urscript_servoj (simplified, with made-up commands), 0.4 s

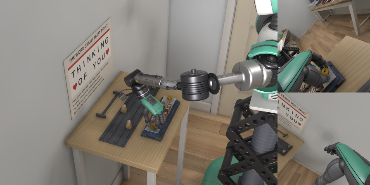R joints -2 138 41 109 118 -68 47, 442 -179 1278, 0 0 -100, 100 0 0, 96, tips 15 -12 123, 21 106 124, 4 106 125, -13 107 122, -28 104 102. L joints 101 48 -118 80 109 -105 -165, 428 338 892, -3 2 -100, 97 -23 -3, 18, tips 15 -29 124, 24 -61 125, 6 -63 126, -11 -43 56, -22 -42 51. Torso joints 278. Base. Camera 45 1426 1939, 30 -74 -60, -92 -38 0
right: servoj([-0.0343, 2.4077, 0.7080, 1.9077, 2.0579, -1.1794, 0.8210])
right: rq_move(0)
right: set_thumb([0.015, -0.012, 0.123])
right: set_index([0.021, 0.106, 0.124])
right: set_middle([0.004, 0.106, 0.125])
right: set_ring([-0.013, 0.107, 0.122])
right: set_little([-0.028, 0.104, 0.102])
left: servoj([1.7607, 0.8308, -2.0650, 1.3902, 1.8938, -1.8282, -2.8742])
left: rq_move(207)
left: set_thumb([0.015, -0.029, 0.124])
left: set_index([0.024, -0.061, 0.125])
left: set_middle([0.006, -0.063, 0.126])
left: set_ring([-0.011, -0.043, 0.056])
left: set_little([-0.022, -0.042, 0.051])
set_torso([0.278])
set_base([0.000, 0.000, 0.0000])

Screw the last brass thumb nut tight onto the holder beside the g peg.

right: servoj([-0.0339, 2.4093, 0.7091, 1.9076, 2.0586, -1.1798, 0.8221])
left: servoj([1.7272, 0.8801, -2.0194, 1.2957, 2.0807, -1.7844, -2.5875])
left: rq_move(192)
left: set_thumb([0.015, -0.026, 0.123])
left: set_index([0.024, -0.065, 0.125])
left: set_middle([0.006, -0.065, 0.125])
left: set_ring([-0.011, -0.043, 0.055])
